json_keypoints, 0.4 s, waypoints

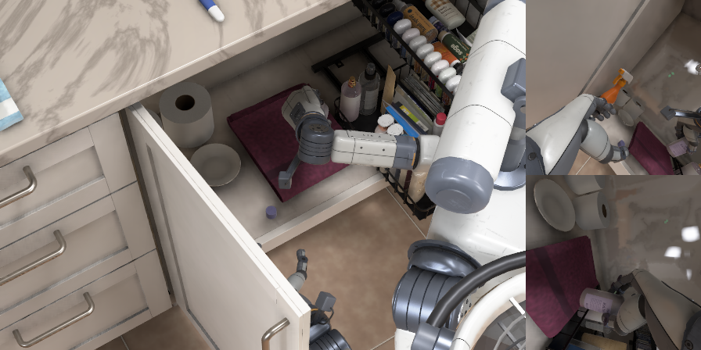R 409 -290 164, -21 -66 -72, 93 -36 5, 32, tips 15 22 124, 23 71 125, 6 69 125, -10 43 56, -22 42 51. L 355 11 141, 33 -91 -25, -94 -33 -4, 64, tips 15 -8 125, 21 -87 125, 4 -87 125, -12 -88 122, -28 -90 109. Camera 41 672 1585, 24 -47 -85, -91 -42 -2
{"right": {"points": [434.9, -210.9, 250.1, 385.0, -280.8, 162.2, 434.0, -299.4, 164.9], "thumb": [15.3, 22.5, 124.0], "index": [23.3, 71.0, 125.3], "middle": [6.1, 68.8, 125.0], "ring": [-10.4, 42.8, 55.8], "little": [-22.2, 42.3, 50.8]}, "left": {"points": [316.0, 120.7, 171.6, 315.7, -2.5, 139.8, 395.1, 25.3, 143.0], "thumb": [15.1, -7.9, 124.6], "index": [21.0, -87.0, 125.5], "middle": [4.0, -87.2, 125.0], "ring": [-12.4, -88.3, 121.6], "little": [-27.5, -90.0, 108.7]}}

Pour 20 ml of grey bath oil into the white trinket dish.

{"right": {"points": [469.2, -194.3, 269.7, 440.8, -240.5, 161.0, 475.1, -255.5, 165.0], "thumb": [17.3, 46.7, 116.9], "index": [21.8, 57.3, 122.0], "middle": [5.4, 57.8, 121.1], "ring": [-10.7, 43.1, 55.7], "little": [-21.8, 42.3, 50.7]}, "left": {"points": [325.6, 121.1, 148.1, 326.3, -2.0, 114.5, 407.4, 28.9, 115.1], "thumb": [15.2, -5.8, 124.5], "index": [20.9, -88.0, 125.4], "middle": [4.1, -87.5, 124.4], "ring": [-12.5, -88.1, 121.7], "little": [-27.9, -90.3, 108.9]}}
